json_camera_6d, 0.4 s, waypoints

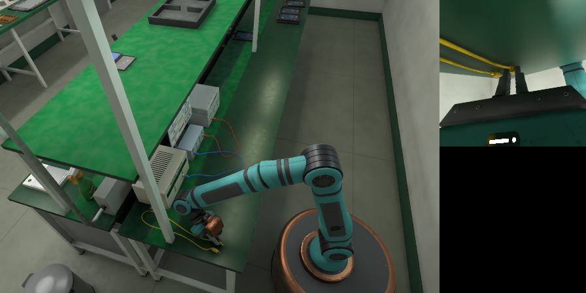R -8 400 1196, 59 78 22, 61 -61 52, 11. Camera 1177, -3 -66 -75
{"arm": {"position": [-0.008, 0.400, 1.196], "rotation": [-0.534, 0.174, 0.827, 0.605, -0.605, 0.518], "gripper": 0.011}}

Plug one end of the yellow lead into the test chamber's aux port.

{"arm": {"position": [0.000, 0.377, 1.193], "rotation": [-0.518, 0.160, 0.840, 0.632, -0.590, 0.502], "gripper": 0.000}}
